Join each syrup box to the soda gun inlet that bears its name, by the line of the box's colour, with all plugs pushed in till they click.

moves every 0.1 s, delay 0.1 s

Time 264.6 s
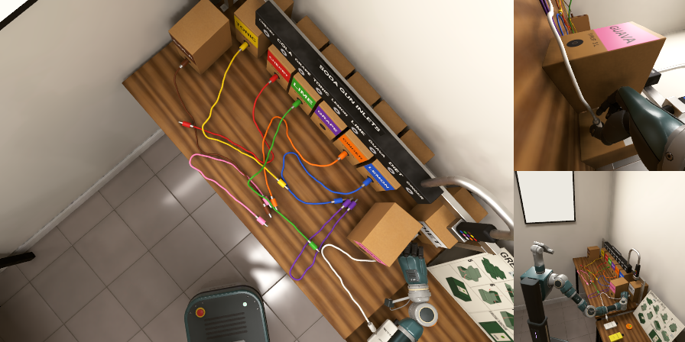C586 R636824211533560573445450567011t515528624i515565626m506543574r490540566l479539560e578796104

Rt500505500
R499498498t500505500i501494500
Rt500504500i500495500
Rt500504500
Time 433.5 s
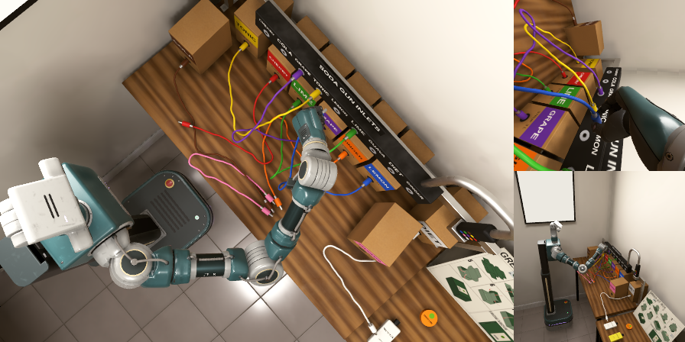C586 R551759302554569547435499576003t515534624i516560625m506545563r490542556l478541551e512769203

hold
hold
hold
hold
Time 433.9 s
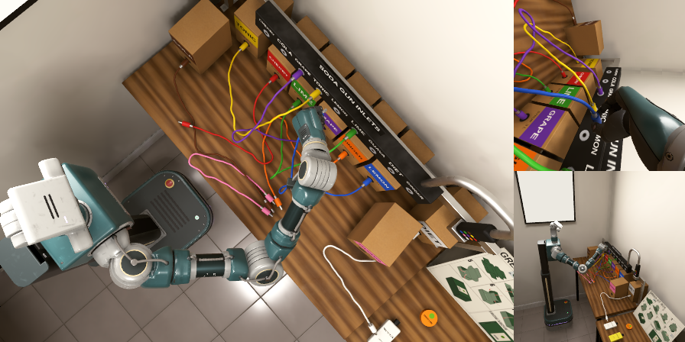C586 R551759301554569547435499576003t515534624i516560625m506545563r490542556l478541551e512769203

hold
hold
hold
hold
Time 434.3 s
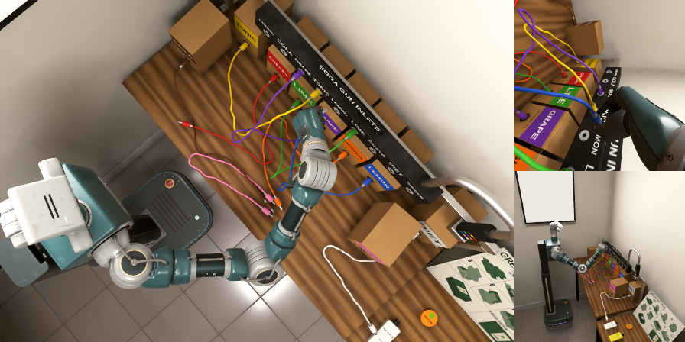C586 R551759301554569547435499576003t515534624i516560625m506545563r490542556l478541551e512769203

hold
hold
R504505500499500501500
R511511500497500503500
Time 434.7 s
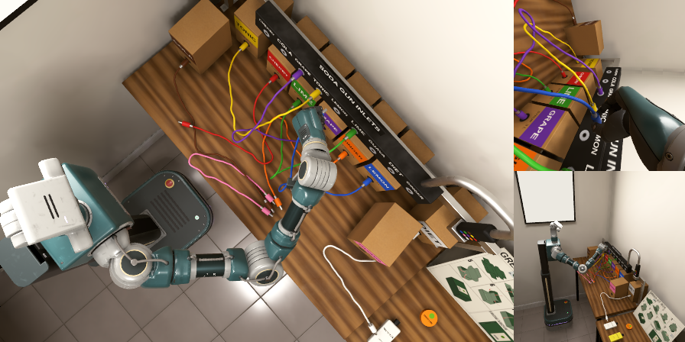C586 R551759301554569547435499576003t515534624i516560625m506545563r490542556l478541551e512769203

R515516501496500504500
R516517502496500504500
R513515503497500503500
R510510504498500502500
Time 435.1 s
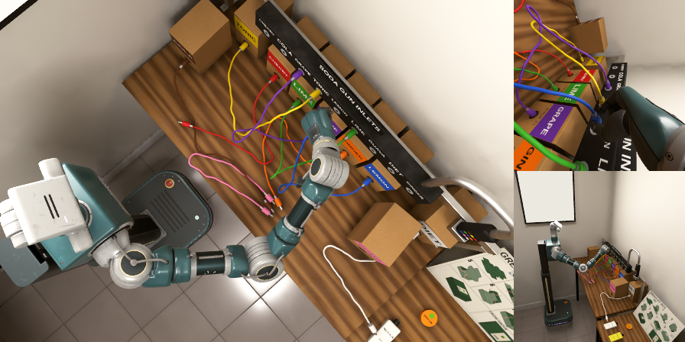C586 R558766302550575544435500576003t515534624i516560625m506545563r490542556l478541551e513768206

R507504506499500501500
R505501507
R504498505
R503497503
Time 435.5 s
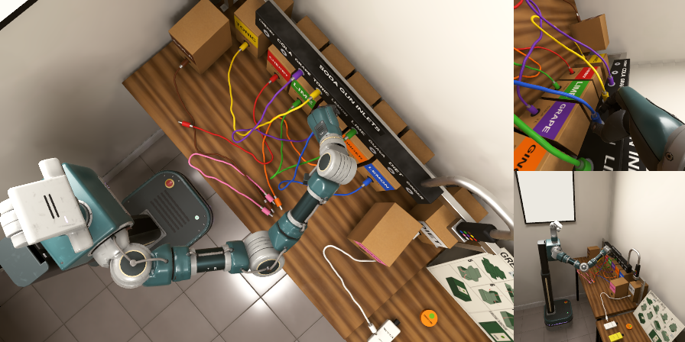C586 R561768304549576543435500576003t516534624i516560625m506545563r490542556l478541551e513767210

R503498504
R504501505
R504502505
R502502505
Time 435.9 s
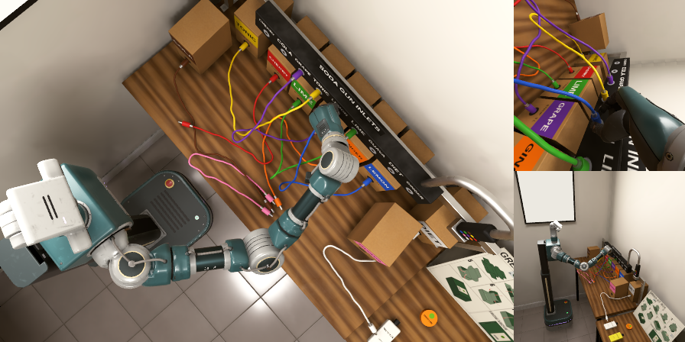C586 R562768305549576543435500576003t516534624i516560625m506545563r490542556l478541551e513766212

R502501504
R502500503
R503500502
R503499502
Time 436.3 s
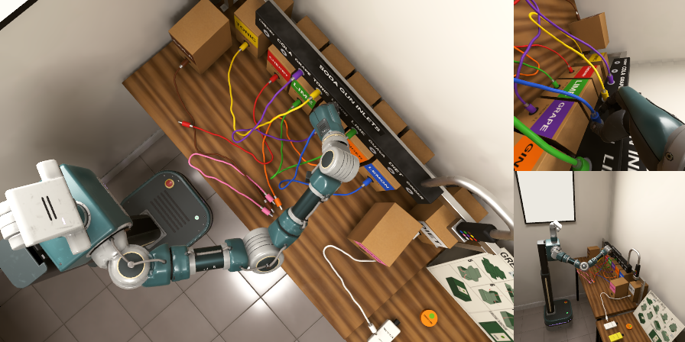C586 R563768305549576543435500576003t517534624i516560625m506545563r490542556l478541551e513766213

Rt501533484r500501500
hold
R502500502
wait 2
R500500501t500518494i503482493
R498500500t500499500i500499500
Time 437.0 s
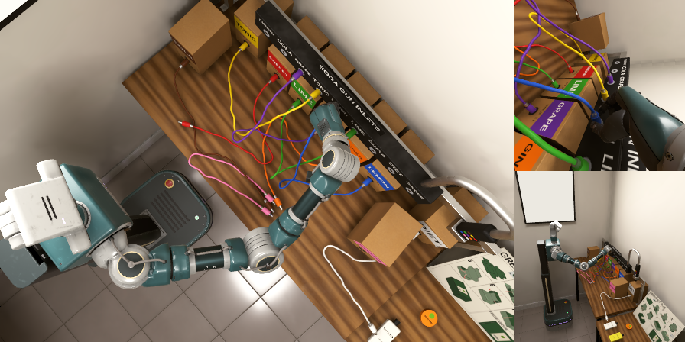C586 R563768305549576543434500576003t517534624i516560625m506545563r490543556l478541551e513766213

R497500499i500501500
R496500497t500499500i500502500
R491500492t500499500i500502500
R486501488t500498500i500502500
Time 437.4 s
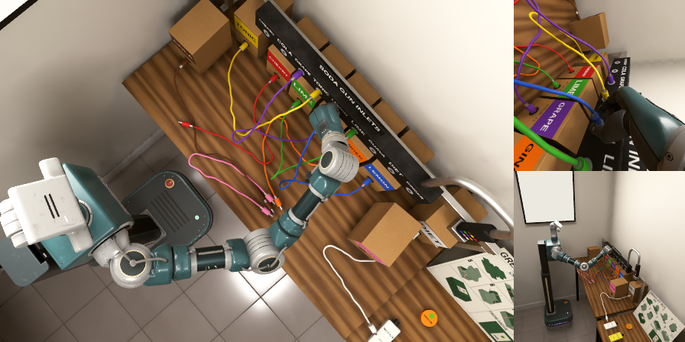C586 R562768304549576543435500576007t517531624i515563625m506545563r490543556l478541551e513767211

R488500490t501497499i500503500
hold
Rt500497500m500500502r500499502l500499501
R498500501t498498501m500499506r500498506l501498505
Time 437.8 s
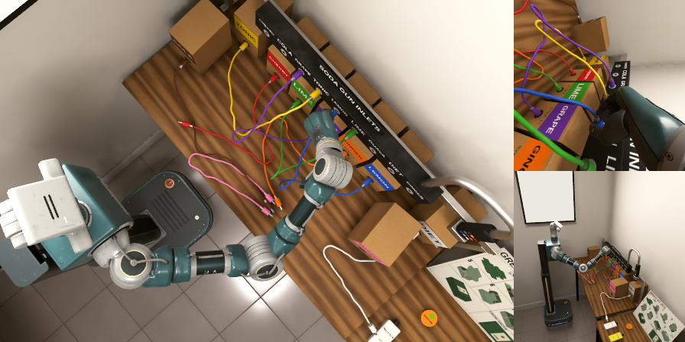C586 R559769301549576543435500576012t517528624i515566625m506545563r490543556l478541551e512769207

Rm500500507r500499504l500499504
Rm500499506r500497504l501499503
Rm500501504r500498504l500500502
Rm500500502
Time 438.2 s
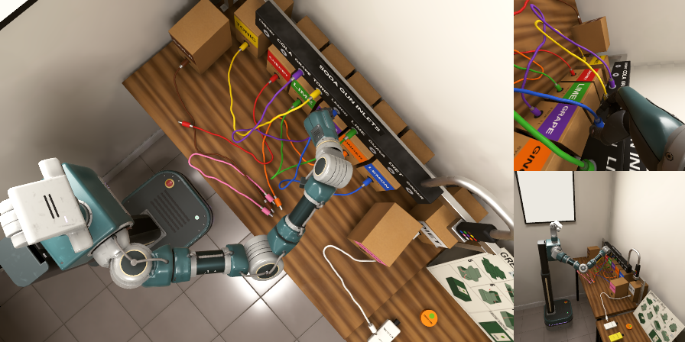C586 R559769301549576543435500576013t516527625i516566625m506544570r490540562l478539555e512769207

Rm500500502l500500502
Rm500500502r500501502
Rl501500502
R497499501t500506500i500496500m500500502l501500502
hold
R497498501t500506500i500495500
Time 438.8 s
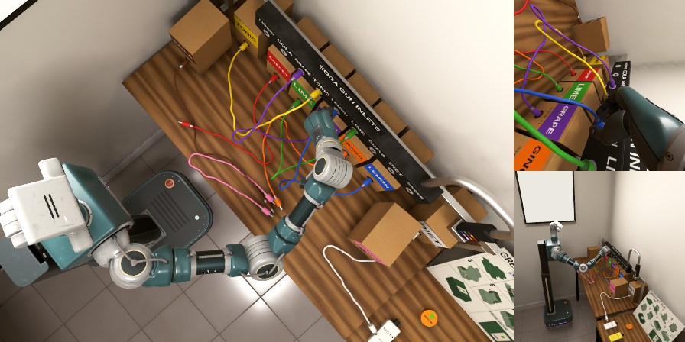C586 R559769301549576543435500576012t515528625i516566625m507544573r490540566l479539559e512769207

Rt499505500i500495500
Rt499505500i500495500
Rt499505500i500495500
R500499501t500500499i501495500
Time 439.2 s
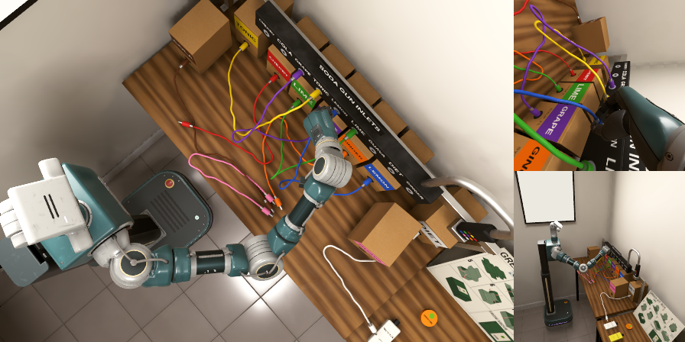C586 R559768301549576543435500576002t515534625i516559626m507544574r490540566l479539559e512769207

R504499504t500509497i501492497m500500499r500500499
R508498507m500500498r500500498l500500499
R510498508t499512497i501493497
R512500508i501493498m500500498l500500498
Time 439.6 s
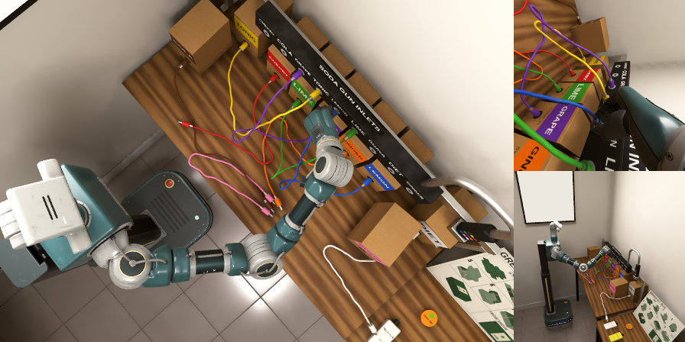C586 R559768302549576543435500576001t517535625i516557625m507544573r490540565l479539559e513768209

R511501508r500500499
R511501508t498510497
R512502509
R513502508
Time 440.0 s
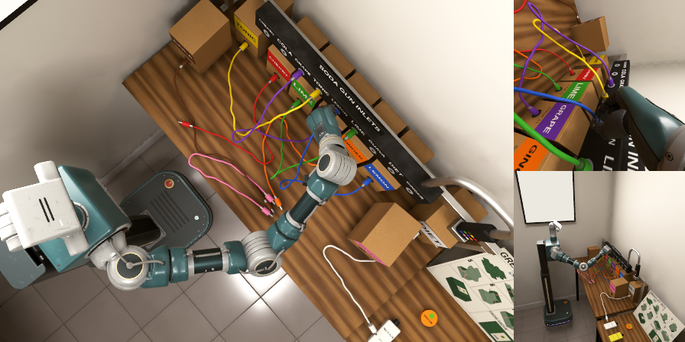C586 R560768303548577543434500575000t519536625i517558626m507544572r490540564l478539557e513767211

hold
R512502508
hold
hold
R503502502t498505499i500495499
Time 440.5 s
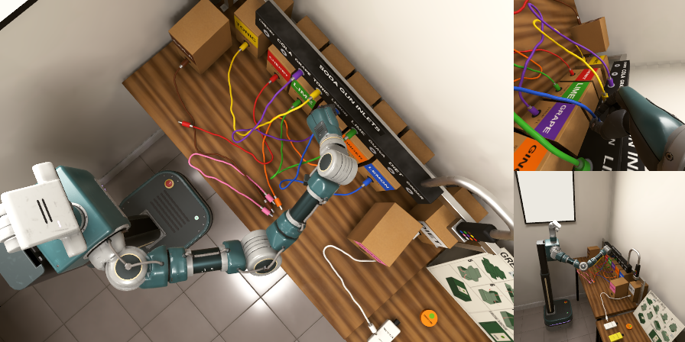C586 R560768303548577543434500575000t520536625i518558626m507544571r490540564l478539557e513766212

R496501498t499500500i500499500
R495501497t500499500i500501500
R496499498t501499500i500502500
R495491498t501498500i500503500
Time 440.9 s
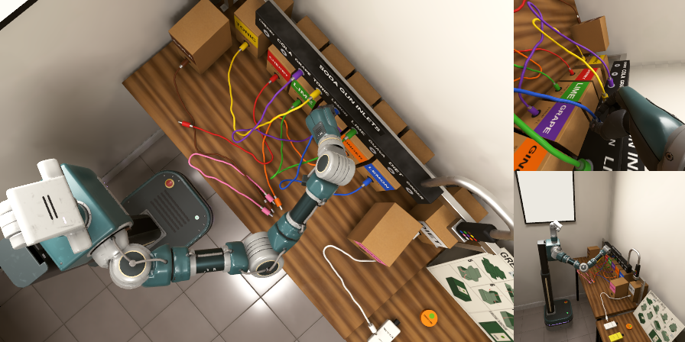C586 R560768303549576543434500576002t519534625i518559626m507544571r490540564l478539557e513768209

R491481497t500497500i500504500
R483474496t498491499i499509500m500500501r500500501l500500501
R477473497t497492499i498507500m500500502r500500502l500500502
R478477498t496494500
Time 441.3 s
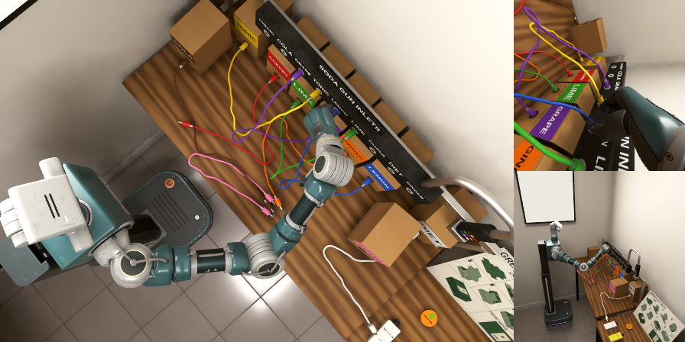C586 R556761301549576543435500576011t519529625i517566626m507544572r490540564l478539558e513766208

R483485499t497498500
R490493500m500500501r500500501l501500501
Ri499500500
R498499500
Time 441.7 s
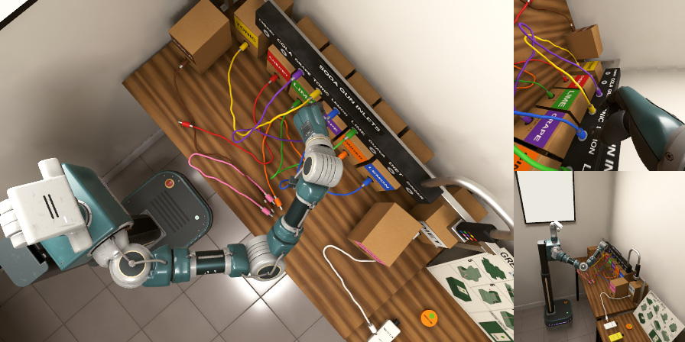C586 R550756301549576543435500576016t516525625i516568626m507544573r490540566l478539559e514765207

hold
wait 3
R486496498501503498500
R472493497503506496500
R456491503503511496500
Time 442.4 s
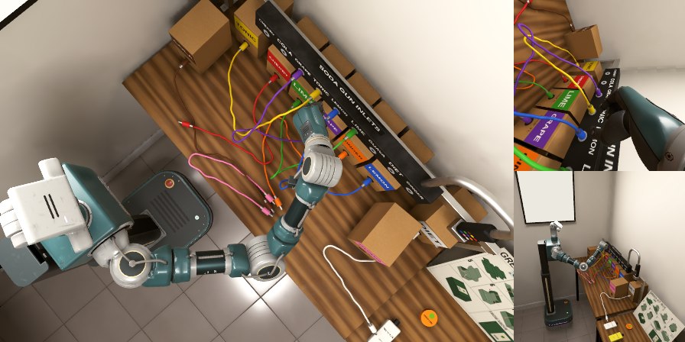C586 R549755301550575542436500577016t516525625i515568626m507544574r490540566l479539560e514765207

R447492511501516498500
R443495522499518501500
R445497529498519503500
R449498531498519505500
